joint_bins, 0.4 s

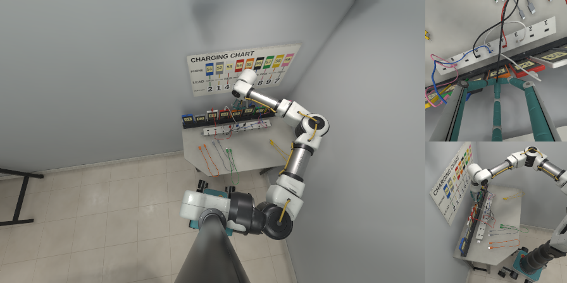R joints 96 23 -99 90 91 -81 6, 648 -46 174, 8 0 -100, 50 87 5, 0, tips 0 -4 199, 5 5 199, -2 5 199. Torso joints 431. Base. Camera 34 5 1080, 35 7 -93, 20 -98 0

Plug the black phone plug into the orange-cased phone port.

129 127 129 127 129 126 128 41 128 125 130 131 130 130 123 130 131 128 128 128 128
